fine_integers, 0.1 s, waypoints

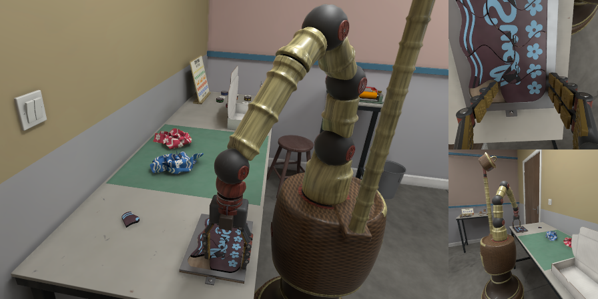R 363 346 31, 0 0 -100, -99 10 0, 90. Base. Camera 346 977 653, 5 -90 -43, -100 -8 5
36316,34631,3111,21048,-23295,-47,9005,0,0,0

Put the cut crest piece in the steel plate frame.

36688,34494,4242,21086,-23307,34,9005,26,-80,-2
